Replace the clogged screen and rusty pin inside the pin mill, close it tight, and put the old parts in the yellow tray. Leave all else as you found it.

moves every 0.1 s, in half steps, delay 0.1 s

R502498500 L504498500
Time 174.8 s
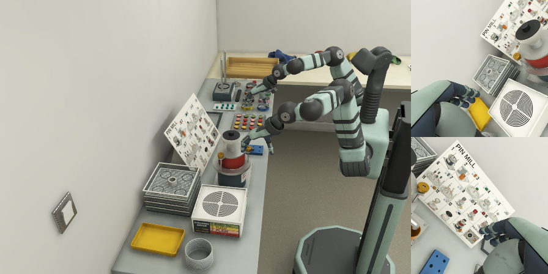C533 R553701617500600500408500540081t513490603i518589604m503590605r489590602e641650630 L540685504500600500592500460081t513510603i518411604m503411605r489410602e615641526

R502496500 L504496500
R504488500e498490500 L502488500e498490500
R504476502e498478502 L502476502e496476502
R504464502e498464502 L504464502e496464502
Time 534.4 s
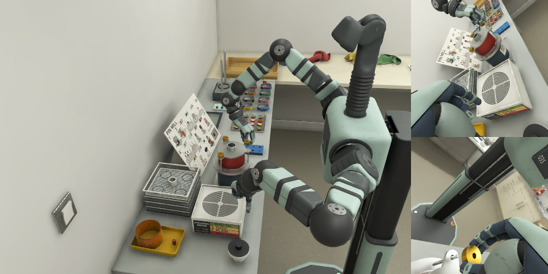C533 R538719568500600500572500431020t513522604i519555605m506555605r491536547e572622581 L523708461500600501532501405041t513498604i512424606m505463563r492466556e564647381

Rt501513497i499493498m499494498
hold
hold
hold
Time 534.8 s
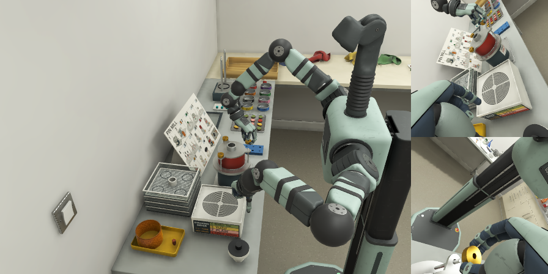C533 R539719569500600500575500434020t513522605i519555605m504555605r491536547e571621580 L523707462500600501532501405041t513498604i512424606m505463563r492466556e564647380

hold
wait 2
R504502500
R502506500
R502508500
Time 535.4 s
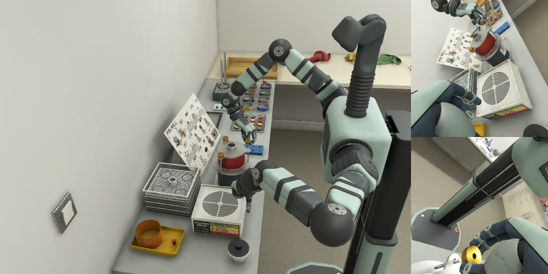C533 R539720568500600500575500434020t513522605i519555605m504555605r491536547e571622580 L523707462500600501532501405041t513498604i512424606m505463563r492466556e564647381

R502508500
R504508500
R504508502
R502508502
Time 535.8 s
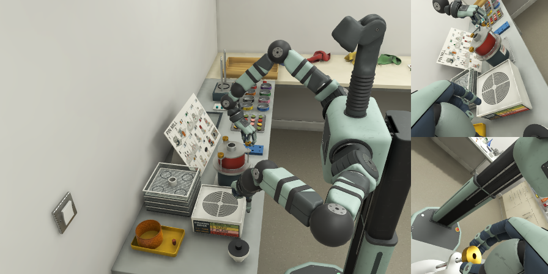C533 R539721568500600500575500434020t513522605i519555605m504555605r491536547e570623580 L523708462500600501532501405041t513498604i512424606m505463563r492466556e564647381

R502508502
R502508500
R502506500t500513496
R502504500
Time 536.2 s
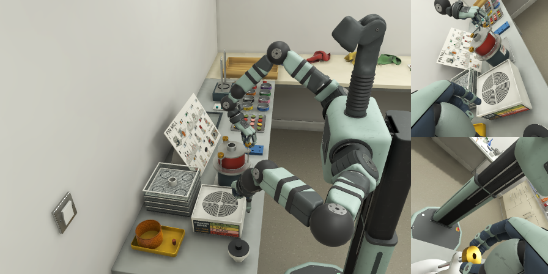C533 R539723568500600500575500434020t513522605i519555605m504555605r491536547e569624580 L523708462500600501532501405041t513498604i512424606m505463563r492466556e564647381

R502502500
R502502502
R502504502
hold
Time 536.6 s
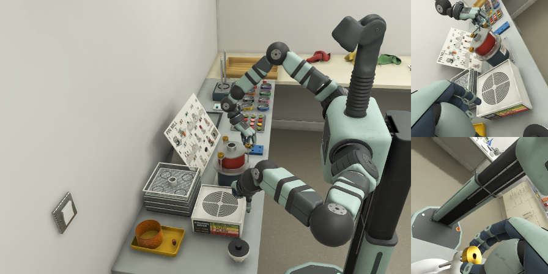C533 R539724568500600500575500434020t513522604i519555605m504555605r491536547e569625580 L523708462500600501532501405041t513498604i512424606m505463563r492466556e564647380

R502504500
R502498500t501516495i499491497m500493497
hold
Rt501516496
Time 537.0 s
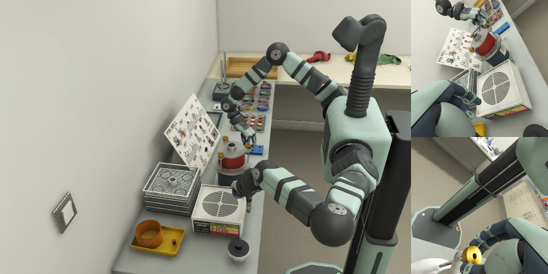C533 R539724568500600500575500434020t513522604i519555605m504555605r491536547e569625580 L523708462500600501532501405041t513498604i512424606m505463563r492466556e564647381

Ri499492498
hold
hold
Rt500513497i499493498m501494498
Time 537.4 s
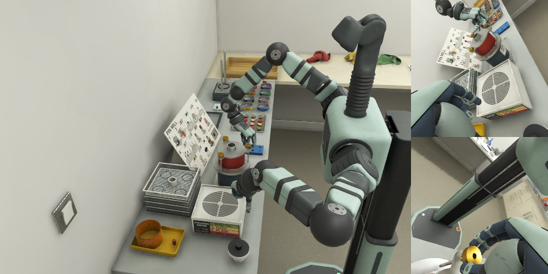C533 R539724568500600500575500434020t513522604i520555605m505555605r491536547e569625580 L523708462500600501532501405041t513498604i512424606m505463563r492466556e564647381

R504498502
R504496500
R504498498
R504500496
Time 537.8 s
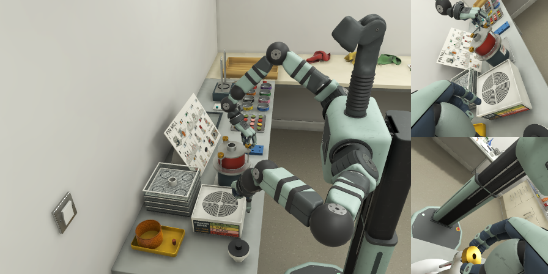C533 R539724568500600500575500434020t512522605i520554605m506555605r491536547e569624580 L523708462500600501532501405041t513498604i512424606m505463563r492466556e564647380

R504502498
R502502500
R502502502
R502504500
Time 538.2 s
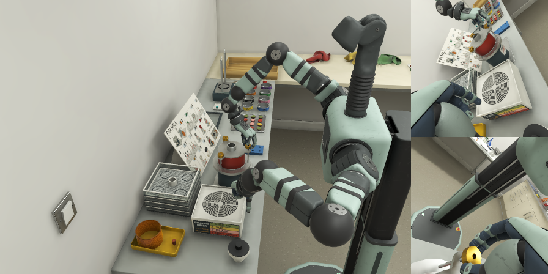C533 R539725568500600500575500434020t512522605i520554605m506555605r491536547e569625580 L523708462500600501532501405041t513498604i512424606m505463563r492466556e564647380

R502504500t502514496m499494498
R502504500
hold
R502504502
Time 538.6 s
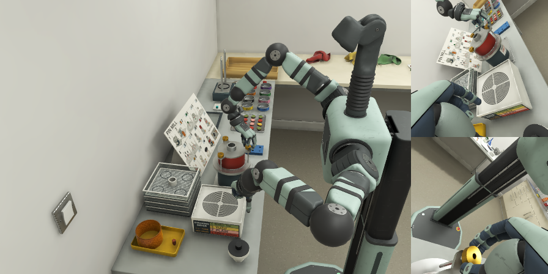C533 R539726568500600500575500434020t513522604i520555605m505555605r491536547e568625580 L523708462500600501532501405041t513498604i512424606m505463563r492466556e564647381

hold
R504504502
R504504500
R502504500
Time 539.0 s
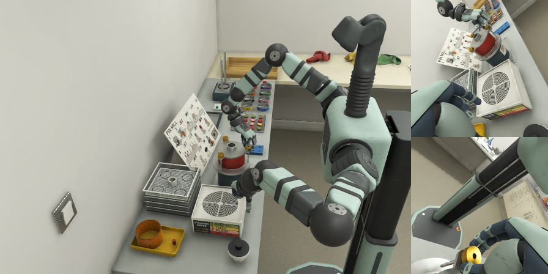C533 R539727568500600500575500434020t513522604i519555605m505555605r491536547e568626580 L523708462500600501532501405041t513498604i512424606m505463563r492466556e564647380

R502504500
R502498500t501516495i499491497m500493497
hold
hold
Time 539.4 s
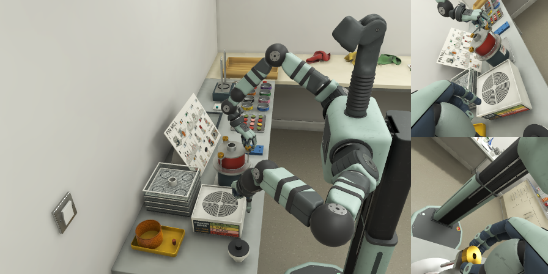C533 R539727568500600500575500434020t513522604i520554605m505555605r491536547e568626580 L523708462500600501532501405041t513498604i512424606m505463563r492466556e564647381

hold
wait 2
R502500500500508500500t501513497i499493498m500494498
R502500500500518500500
R504500500500534500500
